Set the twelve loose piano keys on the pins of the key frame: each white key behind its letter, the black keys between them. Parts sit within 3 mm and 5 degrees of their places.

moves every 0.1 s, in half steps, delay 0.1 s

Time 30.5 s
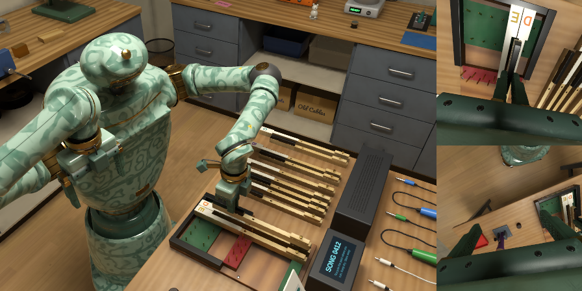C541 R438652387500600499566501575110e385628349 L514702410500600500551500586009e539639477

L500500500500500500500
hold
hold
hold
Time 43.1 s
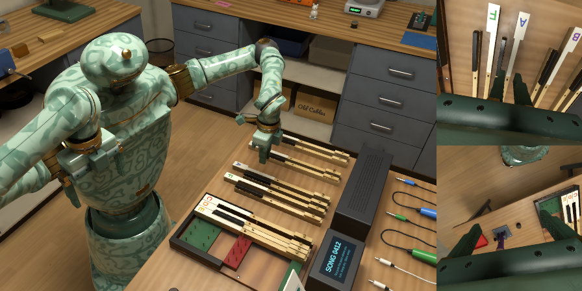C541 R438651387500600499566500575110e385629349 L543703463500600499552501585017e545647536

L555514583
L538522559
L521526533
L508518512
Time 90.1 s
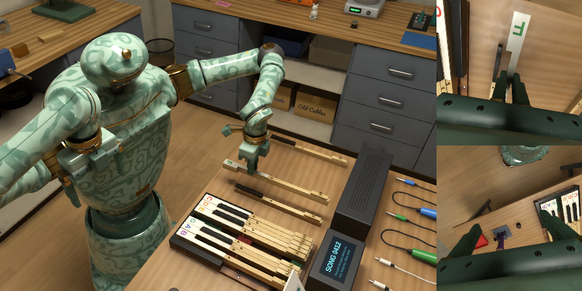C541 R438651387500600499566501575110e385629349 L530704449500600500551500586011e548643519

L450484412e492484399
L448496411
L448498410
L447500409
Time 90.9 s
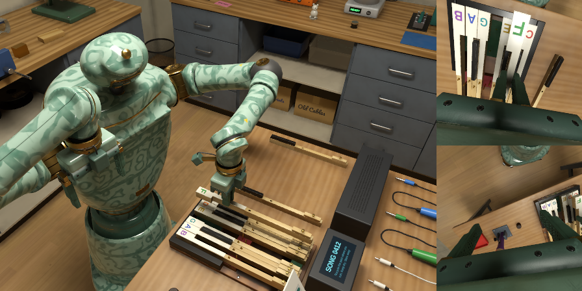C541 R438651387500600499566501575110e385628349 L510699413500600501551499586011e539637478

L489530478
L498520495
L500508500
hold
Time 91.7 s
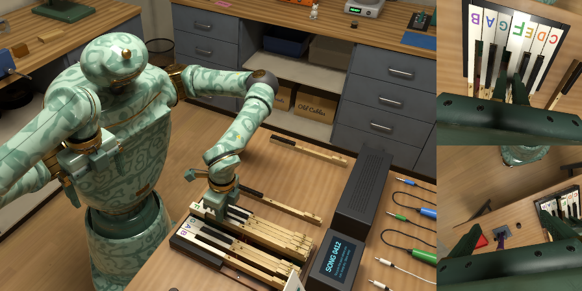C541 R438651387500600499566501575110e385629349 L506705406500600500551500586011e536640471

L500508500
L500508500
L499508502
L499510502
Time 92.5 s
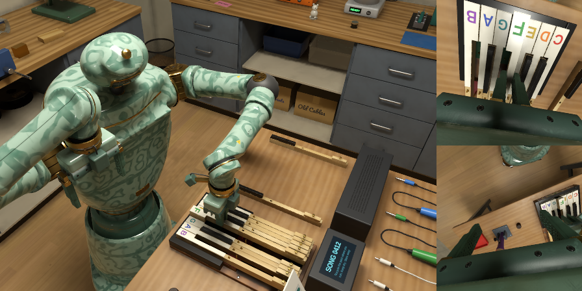C541 R438651387500600499566501575110e385629349 L506709406500600500551500586011e537643470

L499508502
L499508502
L499508502
L500510500
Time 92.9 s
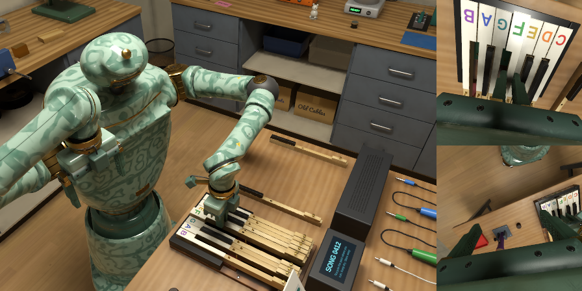C541 R438651387500600499566501575110e385628349 L506711406500600500551500586011e537644470

L500510500
L499508502
L499504502
hold
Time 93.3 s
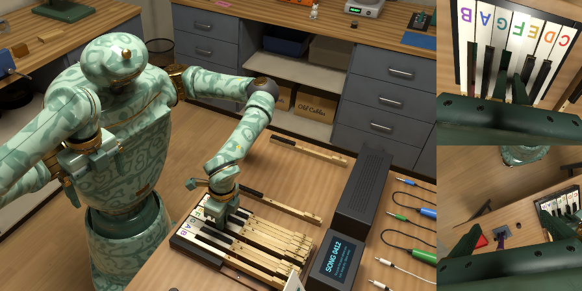C541 R438651387500600499566501575110e385629349 L506714406500600500551500586011e537645470

hold
L500498500500500500510
L500498500500500500505
hold
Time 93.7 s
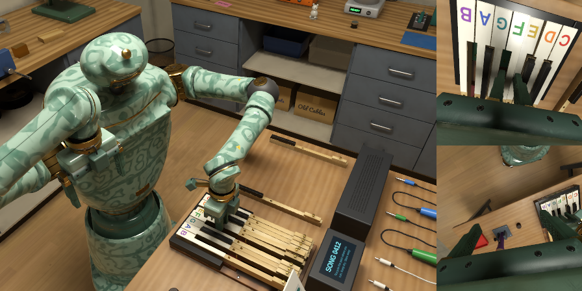C541 R438651387500600499566501575110e385628349 L507714406500600500551500586021e537645470

hold
hold
hold
L499478502
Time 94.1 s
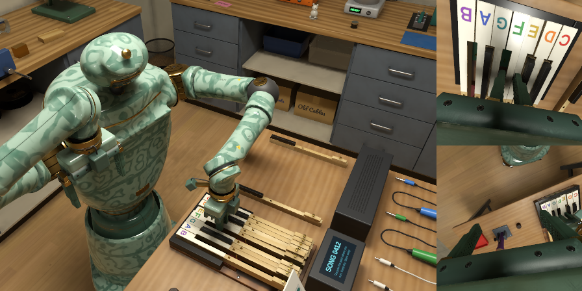C541 R438651387500600499566501575110e385629349 L507714406500600500551500586016e537645470

L503458508
L522450535
L543458563500500500512
L555474581e541496590
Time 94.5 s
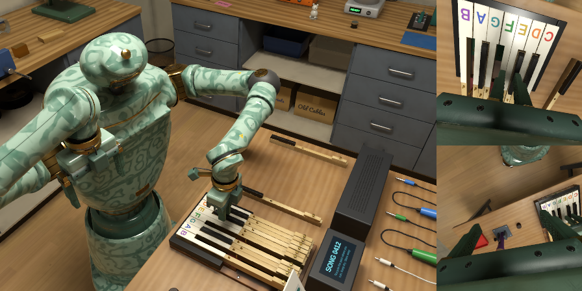C541 R438651387500600499566500575110e385628349 L510706410500600500551500586022e538641474

L559490587e538506596
L560498590
L559500587
L556506584
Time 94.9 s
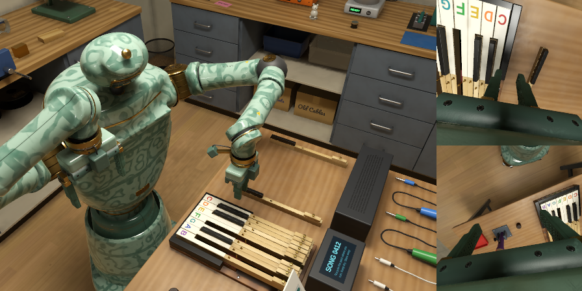C541 R438651387500600499566500575110e385629349 L522703428500600500551500586028e546641494

L550514573
L533522550500500500500
L517526527
L506518511
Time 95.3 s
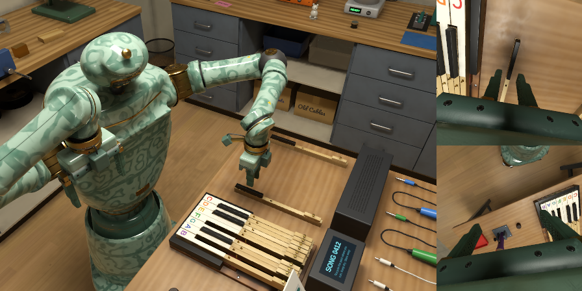C541 R438651387500600499566501575110e385629349 L531707441500600499551501586028e549644511

hold
hold
hold
L500516500
L499534497
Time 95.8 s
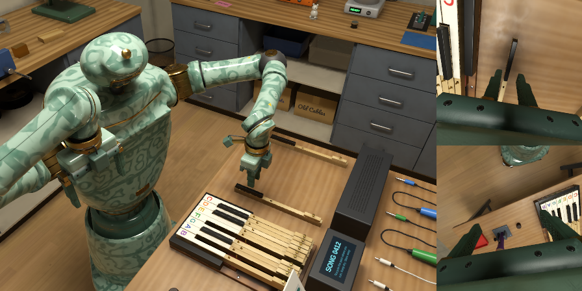C541 R438651387500600499566501575110e385628349 L532709442500600500551500586028e549646512

L499542497
L499540497
L500532500
L499522502
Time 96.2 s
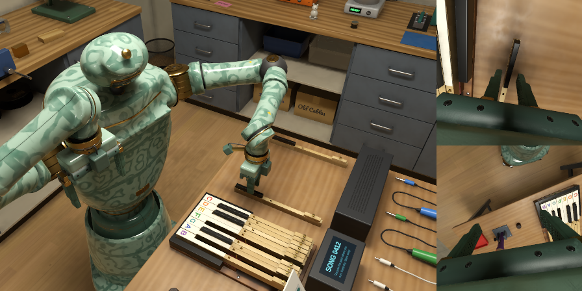C541 R438651387500600499566501575110e385628349 L532717441500600500551500586028e550650511

L499510502501498498500
hold
L500500500500500500500
hold
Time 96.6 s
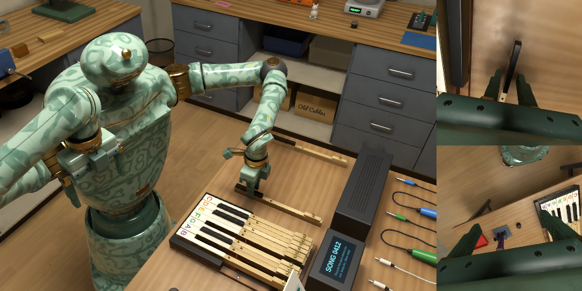C541 R438651387500600499566501575110e385628349 L532720442500600500550499586028e550652510

L500500500500500500472
hold
L497498501
hold
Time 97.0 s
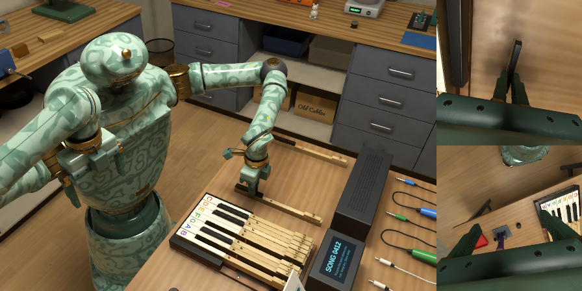C541 R438651387500600499566501575110e385628349 L532720441500600501551499586009e550652510

hold
hold
L500478500
L500456500
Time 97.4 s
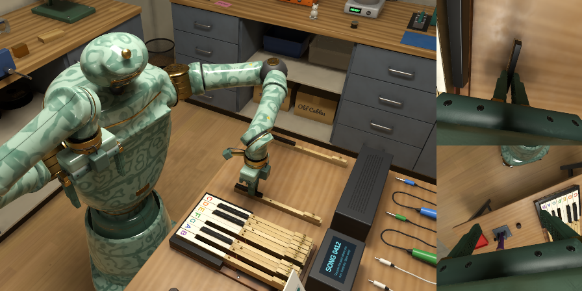C541 R438651387500600499566501575110e385628349 L532720442500600501551499586009e550652510

L498430499
L495414496
L484416476
L471432454
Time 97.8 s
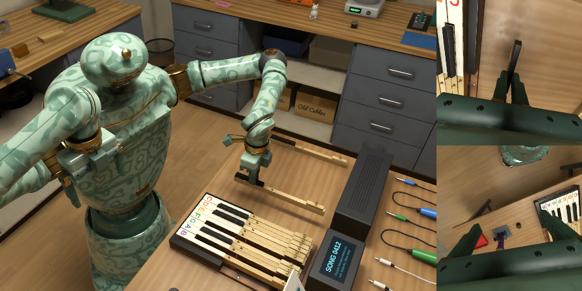C541 R438651387500600499566501575110e385628349 L531704440500600500551500586009e549644511

L461458432
L455480421
L454494418
L452498417
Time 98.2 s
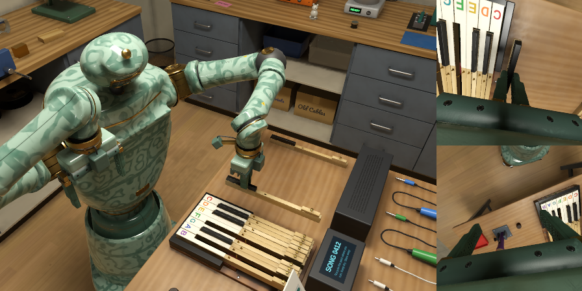C541 R438651387500600499566501575110e385628349 L523697426500600501551499586009e545636496

L453500416
L453502416e466508415
L456512423
L462522435
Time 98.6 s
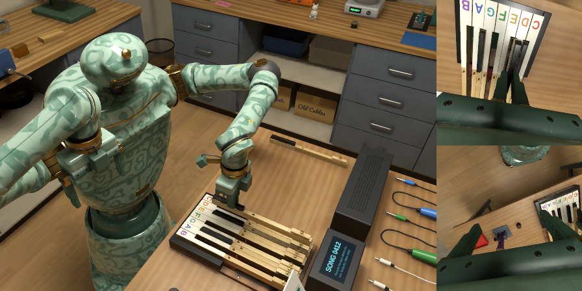C541 R438651387500600499566501575110e385628349 L513697408500600501551499586009e538636478

L476528458
L491530481
L500520496
hold
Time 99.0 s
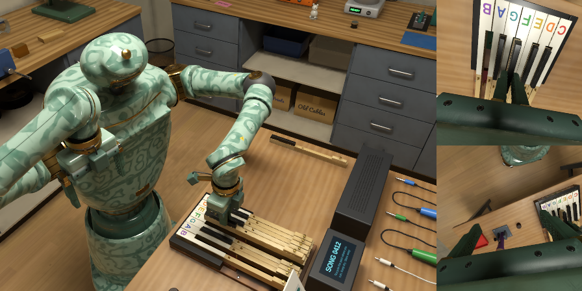C541 R438651387500600499566501575110e385628349 L509703400500600501551500586009e534639468

hold
hold
L499500502
L500504500500502500500
L500508500
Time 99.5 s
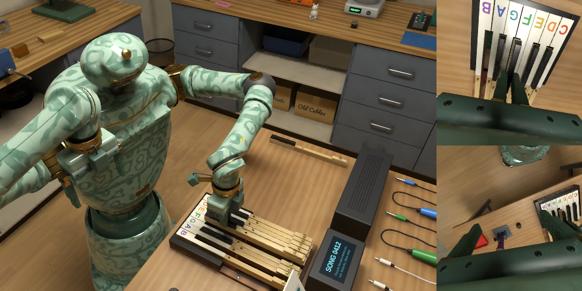C541 R438651387500600499566501575110e385629349 L509703400500600500551500586009e534640468

L500508500
L499510502
L499510502
L500510500
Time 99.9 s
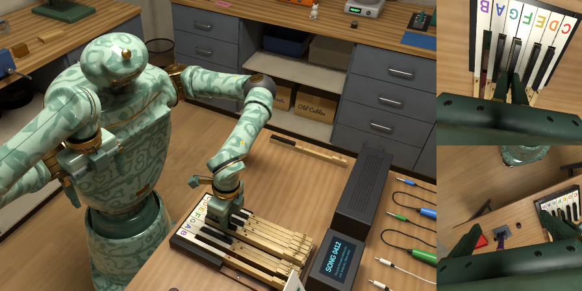C541 R438651387500600499566501575110e385629349 L509706400500600500552500586009e534642467

L500510500
L499512502
L499512502
L500510500
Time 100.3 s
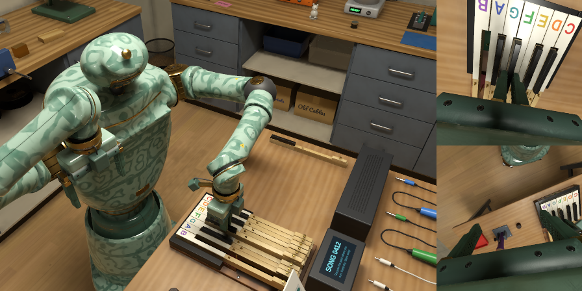C541 R438652387500600499566501575110e385629349 L509708400500600501551500586009e534643467

L500508500
L500508500
L499510502
L499510502
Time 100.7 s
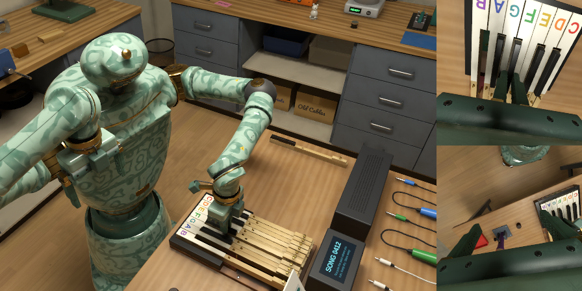C541 R438651387500600499566501575110e385629349 L509710400500600501551500586009e535644467

L499510502
L500506500
L500502500
hold
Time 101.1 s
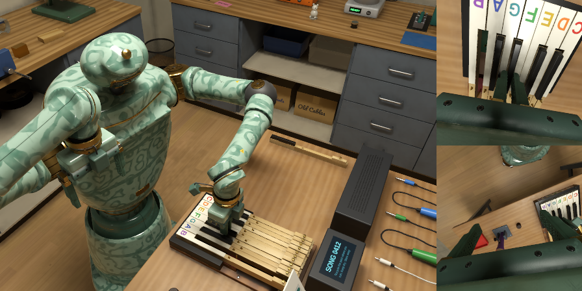C541 R438651387500600499566501575110e385629349 L509712400500600500551500586009e535646467

hold
L499500502500500500510
L499500502500500500505
hold
hold
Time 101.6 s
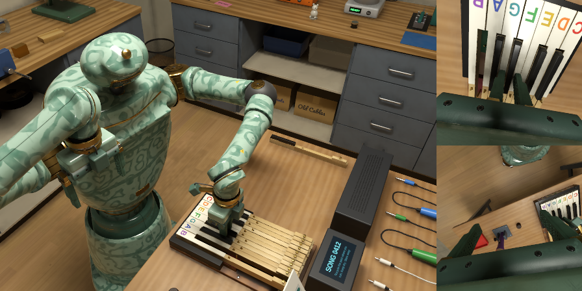C541 R438651387500600499566501575110e385629349 L509713400500600501551500586014e535646467

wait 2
L501474503
L505450513
L524448547
L545462581500500500514
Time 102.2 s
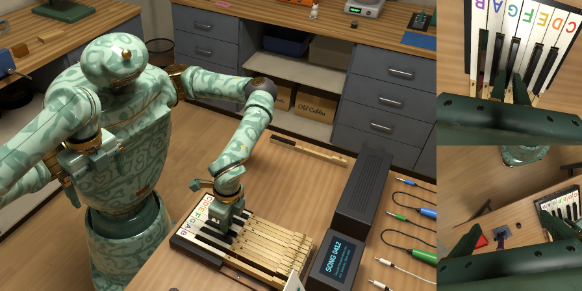C541 R438651387500600499566501575110e385629349 L510708401500600500551500586014e535643468

L558480602
L559494609
L561500609
L561500609
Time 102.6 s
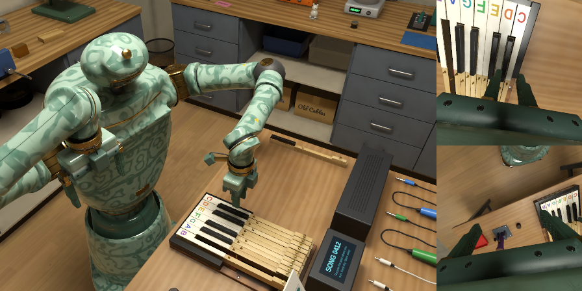C541 R438651387500600499566501575110e385629349 L521702420500600500552500586028e544639489

L561502609e521522623
L561502609
L561502609
L561502609
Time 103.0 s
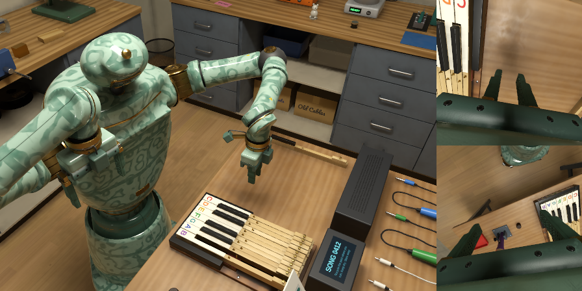C541 R438651387500600499566500575110e385629349 L534703443500600500552500586028e548643514

L561502609501500498500
L563502610
L563502610
L562502608
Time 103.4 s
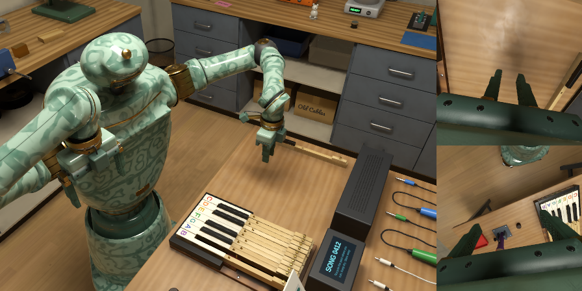C541 R438651387500600499566500575110e385629349 L546703466500600499552500586028e545649539

L562500608
L562502608
L559508604
L553514593500500500500
